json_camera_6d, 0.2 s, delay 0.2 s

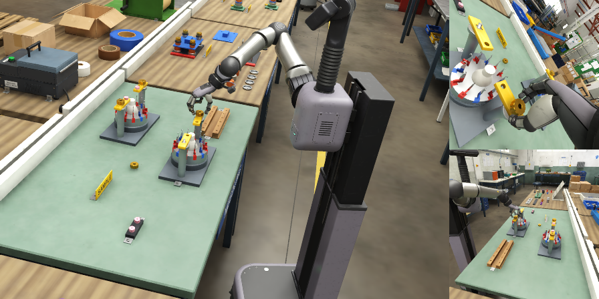R -93 -142 1846, -11 86 50, -98 0 -21, 35, tips 12 15 104, 20 63 105, 5 63 105, -8 34 55. Base. Camera 1000, 11 -85 -51
{"arm": {"position": [-0.093, -0.142, 1.846], "rotation": [0.181, 0.516, -0.837, -0.978, 0.003, -0.209], "gripper": 0.035, "thumb": [0.012, 0.015, 0.104], "index": [0.020, 0.063, 0.105], "middle": [0.005, 0.063, 0.105], "ring": [-0.008, 0.034, 0.055]}, "base": [0.000, 0.000, 0.000]}

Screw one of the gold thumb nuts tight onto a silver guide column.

{"arm": {"position": [-0.093, -0.143, 1.845], "rotation": [0.830, 0.364, -0.424, -0.547, 0.377, -0.748], "gripper": 0.035, "thumb": [0.013, 0.015, 0.104], "index": [0.020, 0.063, 0.105], "middle": [0.005, 0.063, 0.105], "ring": [-0.008, 0.034, 0.055]}, "base": [0.000, 0.000, 0.000]}
